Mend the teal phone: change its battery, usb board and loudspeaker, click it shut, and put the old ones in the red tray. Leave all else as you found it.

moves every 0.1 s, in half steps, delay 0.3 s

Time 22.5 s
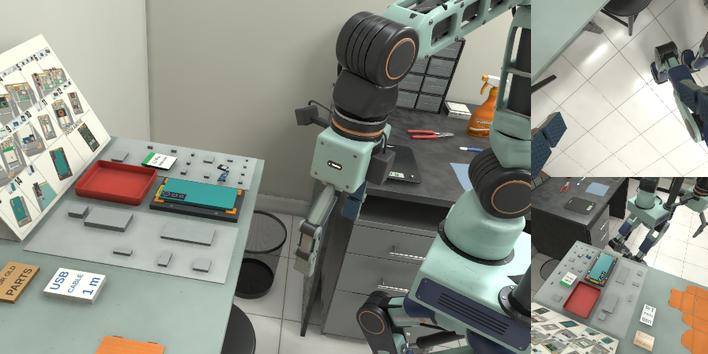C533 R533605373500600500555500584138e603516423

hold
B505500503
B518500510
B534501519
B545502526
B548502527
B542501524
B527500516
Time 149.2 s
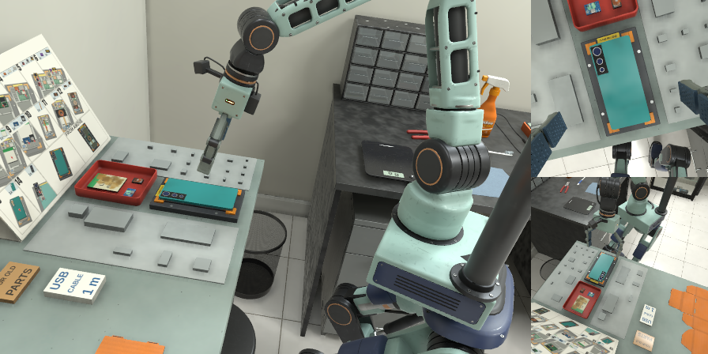C533 R485622457478598503512500599138e582521467

hold
hold
hold
hold
hold
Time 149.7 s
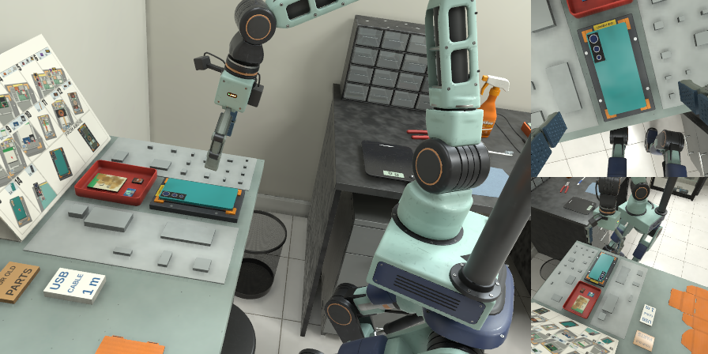C533 R487621457482598502512500599138e581521467

hold
hold
hold
hold
hold
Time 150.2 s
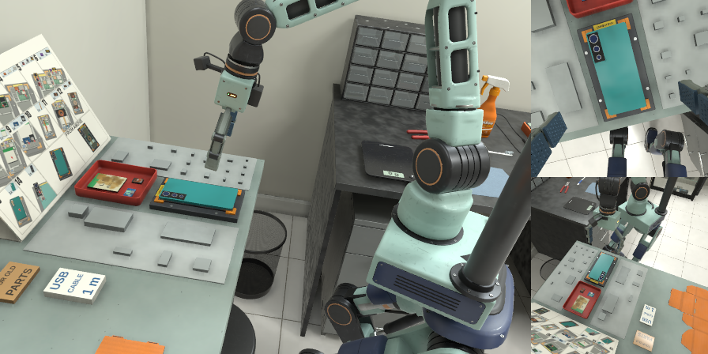C533 R487621457483598502512500599138e581521467

hold
hold
hold
hold
hold
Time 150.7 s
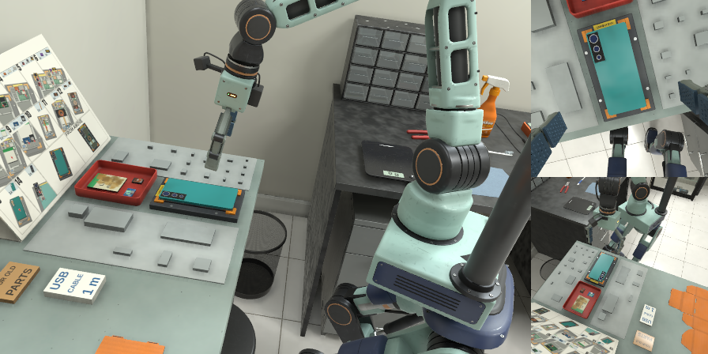C533 R487621457483598502512500599138e581521467

done
